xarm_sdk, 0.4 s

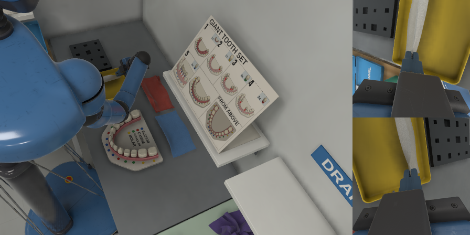R 543 120 98, -13 61 -78, 38 76 53, 3. L 354 214 100, 54 28 -79, -38 -76 -53, 2. Base. Camera -205 -684 1252, 51 28 -81, 61 -79 10
right.set_servo_cartesian([543.0, 119.7, 97.9, 146.0, -19.4, 165.9])
right.set_gripper_position(24)
left.set_servo_cartesian([354.4, 214.4, 99.6, -146.2, -17.7, -37.8])
left.set_gripper_position(22)
base.move(0.0, 0.0, 0.0)

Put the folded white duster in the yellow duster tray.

right.set_servo_cartesian([539.2, 112.3, 88.1, 148.2, -19.9, 165.2])
right.set_gripper_position(44)
left.set_servo_cartesian([350.6, 206.8, 89.0, -147.9, -18.2, -37.3])
left.set_gripper_position(33)
